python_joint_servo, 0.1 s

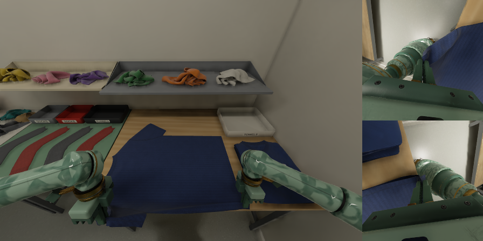R joints 34 51 -56 112 110 -122 3, 294 -262 59, -35 0 -94, -94 0 35, 4. L joints 44 63 -63 138 122 -123 24, 227 247 157, -31 0 -95, 95 1 -31, 4. Torso joints 394. Base. Head 0 40. Camera 133 0 640, 76 0 -64, 0 -100 0
right.servo_j([0.588, 0.893, -0.985, 1.947, 1.913, -2.128, 0.058])
right.gripper.move(0.004)
left.servo_j([0.769, 1.097, -1.094, 2.410, 2.123, -2.147, 0.418])
left.gripper.move(0.004)
torso.move(0.394)
base.move(0.000, 0.000, 0.000)
head.move(-0.001, 0.699)

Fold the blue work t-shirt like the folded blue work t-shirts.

right.servo_j([0.599, 0.887, -0.992, 1.937, 1.922, -2.137, 0.064])
right.gripper.move(0.000)
left.servo_j([0.783, 1.091, -1.095, 2.397, 2.137, -2.154, 0.416])
left.gripper.move(0.000)
